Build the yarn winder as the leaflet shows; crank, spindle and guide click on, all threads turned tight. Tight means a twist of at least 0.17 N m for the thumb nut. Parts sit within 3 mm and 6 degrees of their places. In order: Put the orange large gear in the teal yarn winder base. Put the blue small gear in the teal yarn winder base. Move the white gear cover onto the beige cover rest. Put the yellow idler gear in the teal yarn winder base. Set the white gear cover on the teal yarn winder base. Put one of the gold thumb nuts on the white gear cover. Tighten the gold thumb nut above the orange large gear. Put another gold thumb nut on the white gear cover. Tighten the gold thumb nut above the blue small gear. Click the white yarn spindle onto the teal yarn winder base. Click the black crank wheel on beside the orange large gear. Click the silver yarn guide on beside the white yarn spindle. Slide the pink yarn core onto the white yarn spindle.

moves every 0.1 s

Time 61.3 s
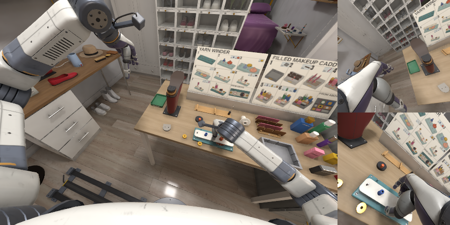C548 R560637333502600500532500595037t515511624i515582626m507544574r490540566l479539559e612610256 L459557362500600500493500400096t515512623i521394624m504394625r487393622l472396602e389545306

R500500500
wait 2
Rt500495501i501506501m499500509
Rt500487501i504515501m498511531
Rt500481499i505517499m499540546
Rt500483498i506515498m500553538
Rt500489498i505509498m502543516
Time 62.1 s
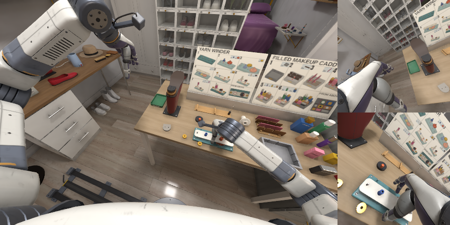C548 R560637333502600500532500595083t515492624i521601625m505580623r490541566l479539559e612610256 L459557362500600500493500400096t515512623i521394624m504394625r487393622l472396602e389545306

Ri503505499m501526502
Rm501513500
Rm500506500
R499498499501497500500t500510501i500490501m500489499
R496496498501491500500t500512501i500488501m500488499
